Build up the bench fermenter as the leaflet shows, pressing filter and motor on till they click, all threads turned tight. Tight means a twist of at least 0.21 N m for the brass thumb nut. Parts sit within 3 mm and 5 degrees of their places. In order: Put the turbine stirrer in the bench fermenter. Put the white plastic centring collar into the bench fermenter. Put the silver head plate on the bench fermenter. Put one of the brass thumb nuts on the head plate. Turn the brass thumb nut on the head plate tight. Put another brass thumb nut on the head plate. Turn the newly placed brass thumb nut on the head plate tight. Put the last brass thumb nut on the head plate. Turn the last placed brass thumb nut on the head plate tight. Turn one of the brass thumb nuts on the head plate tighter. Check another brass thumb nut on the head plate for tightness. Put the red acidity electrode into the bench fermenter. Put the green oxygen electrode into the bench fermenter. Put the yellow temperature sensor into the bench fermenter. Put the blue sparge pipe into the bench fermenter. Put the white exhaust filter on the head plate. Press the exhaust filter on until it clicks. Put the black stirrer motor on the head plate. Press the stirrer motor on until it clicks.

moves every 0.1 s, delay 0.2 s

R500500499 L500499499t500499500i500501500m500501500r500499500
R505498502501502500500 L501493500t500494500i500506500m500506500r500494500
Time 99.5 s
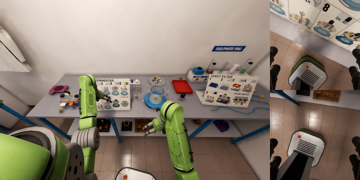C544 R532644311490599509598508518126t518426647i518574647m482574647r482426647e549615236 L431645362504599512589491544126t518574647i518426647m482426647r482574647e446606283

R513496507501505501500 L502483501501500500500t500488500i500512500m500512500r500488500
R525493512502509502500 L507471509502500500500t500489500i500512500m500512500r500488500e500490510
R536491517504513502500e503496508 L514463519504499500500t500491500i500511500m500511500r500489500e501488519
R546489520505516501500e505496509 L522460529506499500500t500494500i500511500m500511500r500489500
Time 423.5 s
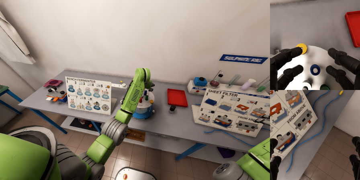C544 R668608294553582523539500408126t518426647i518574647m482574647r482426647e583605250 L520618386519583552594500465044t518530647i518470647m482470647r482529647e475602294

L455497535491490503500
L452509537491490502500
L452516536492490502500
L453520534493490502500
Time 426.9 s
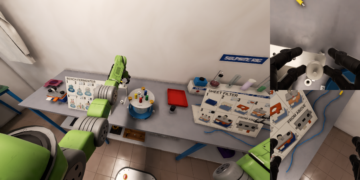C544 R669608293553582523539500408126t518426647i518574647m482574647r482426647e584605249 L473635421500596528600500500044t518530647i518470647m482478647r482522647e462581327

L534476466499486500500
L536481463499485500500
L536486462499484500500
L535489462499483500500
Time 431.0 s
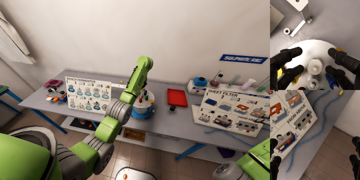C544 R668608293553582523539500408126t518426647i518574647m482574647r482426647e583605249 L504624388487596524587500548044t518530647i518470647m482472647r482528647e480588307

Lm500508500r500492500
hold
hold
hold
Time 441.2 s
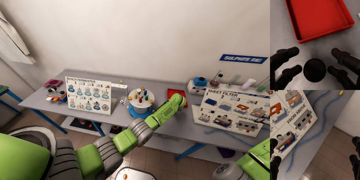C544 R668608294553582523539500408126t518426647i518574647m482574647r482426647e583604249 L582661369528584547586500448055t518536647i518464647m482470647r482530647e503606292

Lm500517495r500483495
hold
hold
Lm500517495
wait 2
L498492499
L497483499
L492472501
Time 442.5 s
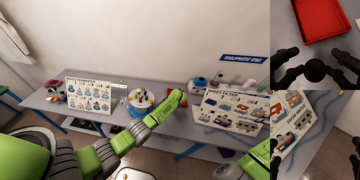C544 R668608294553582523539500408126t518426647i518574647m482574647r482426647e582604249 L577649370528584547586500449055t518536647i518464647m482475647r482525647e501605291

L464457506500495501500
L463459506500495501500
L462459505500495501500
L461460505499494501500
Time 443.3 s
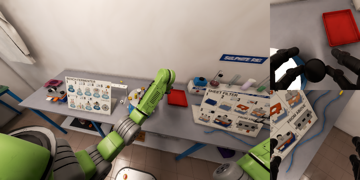C544 R668608294553582523539500408126t518426647i518574647m482574647r482426647e583604249 L548616375522584550592499462055t518536647i518464647m482475647r482525647e489599291

L457464503500494501500
L455467502500493501500
L454472502499492500500
L454488502499492500500
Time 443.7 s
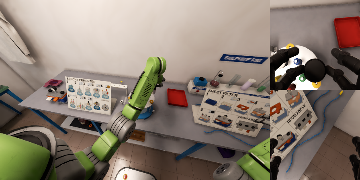C544 R668608294553582523539500408126t518426647i518574647m482574647r482426647e583604249 L528599376516583553596500471055t518536647i518464647m482475647r482525647e482593292

L458505502500493501500
L472520501500495501500
L487525500
L496524499
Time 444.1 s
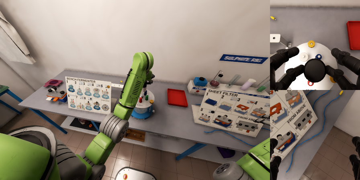C544 R668608294553582523539500408126t518426647i518574647m482574647r482426647e583604249 L513598377512583554598500479055t518536647i518464647m482475647r482525647e477593292

L499518499
L499510499
hold
hold
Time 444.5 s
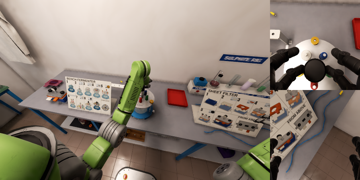C544 R668608294553582523539500408126t518426647i518574647m482574647r482426647e583604249 L512608377511584554598500480055t518536647i518464647m482475647r482525647e474600289

L498503498
L498507498
L499509498
L499509499
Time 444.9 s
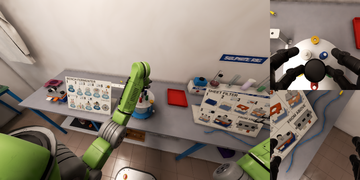C544 R668608294553582523539500408126t518426647i518574647m482574647r482426647e583604249 L512610377511584554598500480055t518536647i518464647m482475647r482525647e474602288

L499509499
L498508499
L498508499e498501497
L498508499
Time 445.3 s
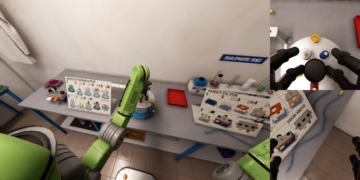C544 R668608294553582523539500408126t518426647i518574647m482574647r482426647e583604249 L512614377511584554598500480055t518536647i518464647m482475647r482525647e473603288

L499508498
L499508498
L499504499
hold
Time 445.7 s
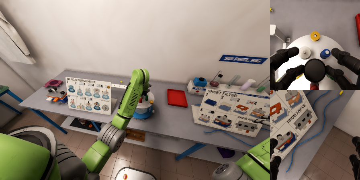C544 R668609294553582523539500408126t518426647i518574647m482574647r482426647e583605249 L512619377511584554598500480055t518536647i518464647m482475647r482525647e472606286

hold
Lm500487500r500513500
hold
Lm500487500r500513500
hold
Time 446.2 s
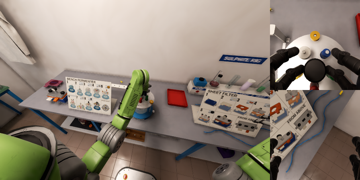C544 R668609294553582523539500408126t518426647i518574647m482574647r482426647e583605249 L512619377511584554598500480055t518536647i518464647m482468647r482532647e472606286

Lm500500499r500500499
Lm500503500r500497500
Lm500503500
Lm500502500
hold
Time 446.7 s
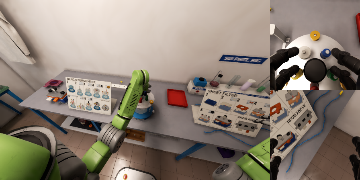C544 R668608294553582523539500408126t518426647i518574647m482574647r482426647e583605249 L512619377511584554598500480055t518536647i518464647m482464647r482537646e472606286

Lr500499500
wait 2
L499491499
L499482499
L499479499
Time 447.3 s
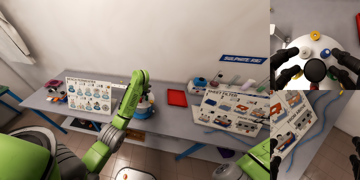C544 R668608294553582523539500408126t518426647i518574647m482574647r482426647e583605249 L512618377511584554598500480055t518536647i518464647m482465647r482535647e472606286

L499482499
L499488499
hold
hold
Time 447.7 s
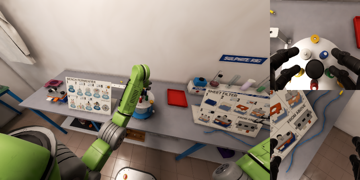C544 R668609294553582523539500408126t518426647i518574647m482574647r482426647e583605249 L512611377511584554598500480055t518536647i518464647m482465647r482535647e473602288

hold
Lm500511501r500489501
Lm500510502r500490502
Lm500510501r500490501
Lm500511500r500488500
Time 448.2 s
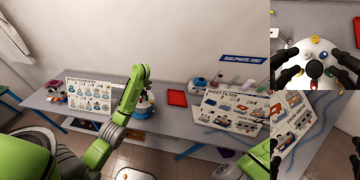C544 R668608294553582523539500408126t518426647i518574647m482574647r482426647e583605249 L512611377511584554598500480055t518536647i518464647m482470647r482530647e474602288

Lm500513499r500487499
Lm500512498r500488498
Lm500508499
hold
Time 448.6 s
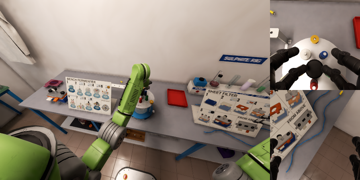C544 R668608294553582523539500408126t518426647i518574647m482574647r482426647e583605249 L512611377511584554598500480055t518536647i518464647m482481648r482518648e474602288

Lr500499500
hold
hold
L498504499
L498509499
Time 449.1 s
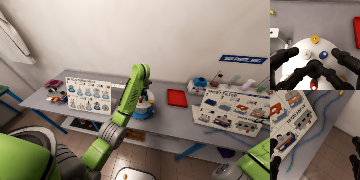C544 R668608294553582523539500408126t518426647i518574647m482574647r482426647e583605249 L512611377511584554598500480055t518536647i518464647m482489647r482512647e474602288

L499510499
L499513499
L499516500m500499500r500499500
L499518501
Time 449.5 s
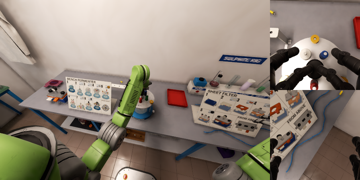C544 R668608294553582523539500408126t518426647i518574647m482574647r482426647e583605250 L512612378511583555598500480055t518536647i518464647m482489646r482512646e473603288

L499518500m500498501
L499516500m500499502r500499502
L498511500m500499503
L498504500
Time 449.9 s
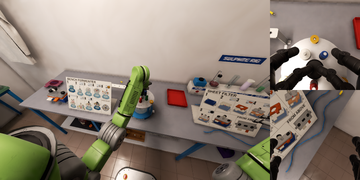C544 R668609294553582523539500408126t518426647i518574647m482574647r482426647e583605251 L512613378511583555598500480055t518536647i518464647m482488646r482511646e473604288

L498500500
L499497500m500500499r500501500
L499496500m500499499r500501499
hold
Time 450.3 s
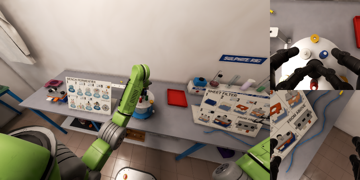C544 R668608294553582523539500408126t518426647i518574647m482574647r482426647e583605250 L512612377511584553598500480055t518536647i518464647m482489647r482511647e473602288

hold
hold
Lm500490500r500510500
hold
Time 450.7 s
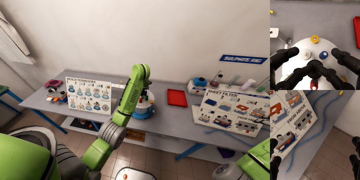C544 R668608294553582523539500408126t518426647i518574647m482574647r482426647e583605249 L512611377511584554598500480055t518536647i518464647m482488646r482512646e474602288

Lm500489500r500510500
Lm500488500r500512500
Lm500488500r500512500
Lm500489500r500511500
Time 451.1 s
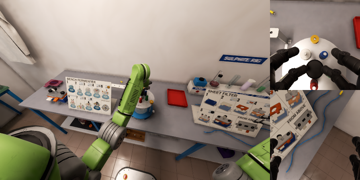C544 R668608294553582523539500408126t518426647i518574647m482574647r482426647e583605249 L512611377511584554598500480055t518536647i518464647m482477646r482523647e473602288

hold
hold
hold
hold
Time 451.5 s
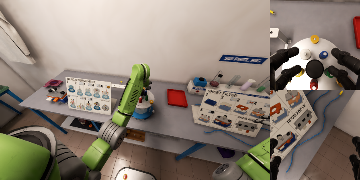C544 R668608294553582523539500408126t518426647i518574647m482574647r482426647e583605249 L512611377511584554598500480055t518536647i518464647m482466646r482534647e473602288

L498507499
L498515499
L498518499
L498516499
L499510499
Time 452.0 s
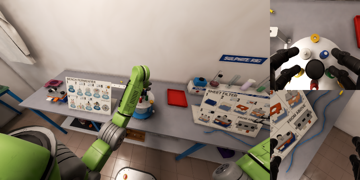C544 R668608294553582523539500408126t518426647i518574647m482574647r482426647e583605249 L512615377511584554598500480055t518536647i518464647m482466646r482534646e473605287

hold
hold
hold
Lm500510501r500490501
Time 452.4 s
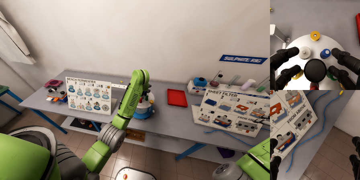C544 R668608294553582523539500408126t518426647i518574647m482574647r482426647e583605249 L512619377511584554598500480055t518536647i518464647m482466646r482534646e472606286

Lm500514499r500486499
Lm500515498r500485498
Lm500515497r500484496
Lm500516495r500483495
Lm500517495
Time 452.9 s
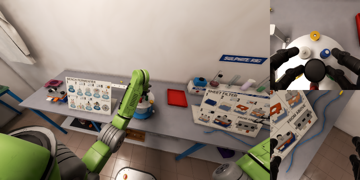C544 R668608294553582523539500408126t518426647i518574647m482574647r482426647e583605249 L512619377511584554598500480055t518536647i518464647m482474647r482526647e472606286

hold
Lm500516495
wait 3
L498498499
hold
hold
Lm500487500r500513500
hold
Lm500487500r500513500
hold
Lm500499500r500499500
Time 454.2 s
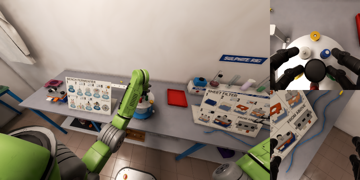C544 R668608294553582523539500408126t518426647i518574647m482574647r482426647e583605249 L511619377511584554598500480055t518536647i518464647m482469647r482532647e472606286

Lm500503500
Lr500496500
hold
hold
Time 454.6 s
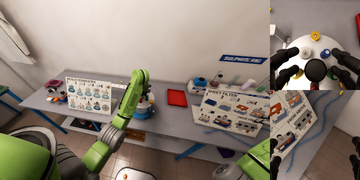C544 R668609294553582523539500408126t518426647i518574647m482574647r482426647e583605249 L512619377511584554598500480055t518536647i518464647m482463647r482537647e472606286

L499491499t500502500i500498500m500497500r500503500
L499483498t500508500i500492500m500491500r500509500
L497475492t500512500i500488500m500487500r500513500
L495472483
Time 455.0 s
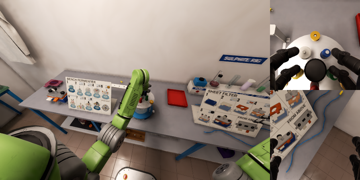C544 R668608294553582523539500408126t518426647i518574647m482574647r482426647e583605249 L512616377511584554598500480057t518537647i518463647m482464647r482536647e473604287

L493469470
Re500499501 L491469461e498495487
Re500498500 L490471460e499499489
L492476465e500497491
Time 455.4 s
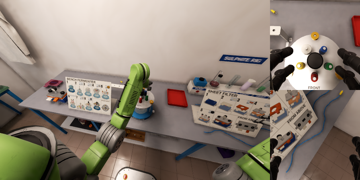C544 R668609294553582523539500408126t518426647i518574647m482574647r482426647e583605249 L510606371511583554598500480078t518547647i518453647m482453647r482547647e472601284

L493480472e499493492
L494485478e499493493
L496491487
hold
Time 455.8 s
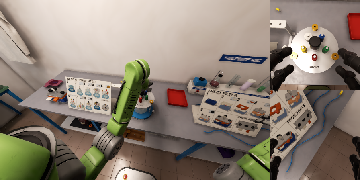C544 R668608294553582523539500408126t518426647i518574647m482574647r482426647e583604250 L507595356511583554598500480079t518548647i518452647m482452647r482548647e471600279

hold
Re504505502 Le500498501
hold
hold
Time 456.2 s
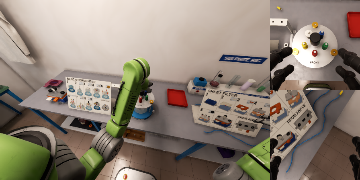C544 R668608294553582523539500408126t518426647i518574647m482574647r482426647e583605250 L507593353511584554598500480079t518548647i518452647m482452647r482548647e471599278

hold
hold
hold
hold
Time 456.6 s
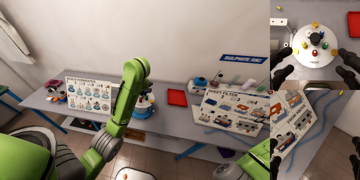C544 R668608294553582523539500408126t518426647i518574647m482574647r482426647e583605250 L507593353511584554598500480079t518548647i518452647m482452647r482548647e471598278

hold
hold
hold
hold
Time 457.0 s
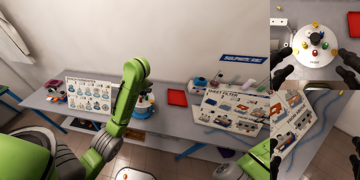C544 R668608294553582523539500408126t518426647i518574647m482574647r482426647e583605250 L507593353511584554598500480079t518548647i518452647m482452647r482548647e471598278

hold
hold
hold
hold
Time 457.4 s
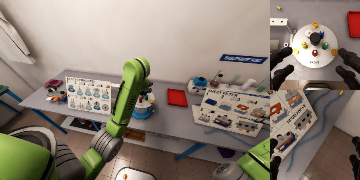C544 R668608294553582523539500408126t518426647i518574647m482574647r482426647e583605250 L507593353511584554598500480079t518548647i518452647m482452647r482548647e471598278

done
